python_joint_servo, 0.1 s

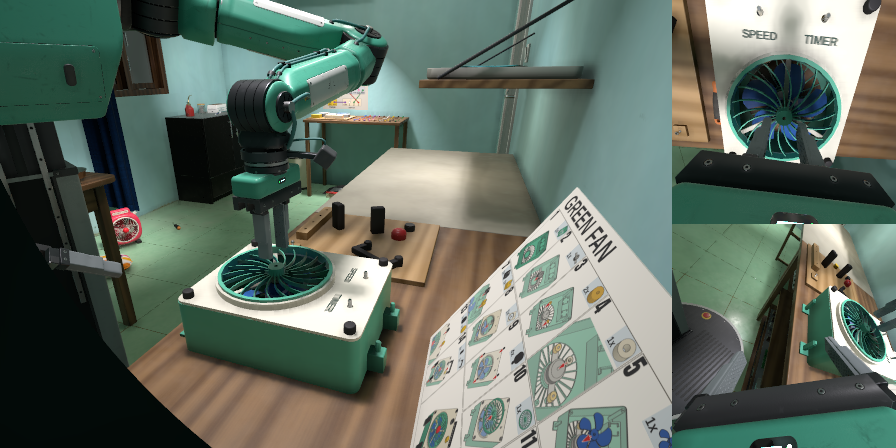R joints -20 6 -17 126 -126 91 -121, 268 -3 863, -13 81 -57, 60 52 61, 110. L joints 66 56 -94 127 64 -79 93, 415 229 905, 2 0 -100, 32 -95 0, 35. Torso joints 728. Base. Camera 858 -85 1153, -65 66 -37, 72 70 -1
right.servo_j([-0.358, 0.101, -0.300, 2.197, -2.203, 1.595, -2.111])
right.gripper.move(0.110)
left.servo_j([1.155, 0.977, -1.639, 2.212, 1.113, -1.386, 1.618])
left.gripper.move(0.035)
torso.move(0.728)
base.move(0.000, 0.000, 0.000)

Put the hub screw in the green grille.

left.servo_j([1.157, 0.977, -1.637, 2.212, 1.119, -1.388, 1.616])
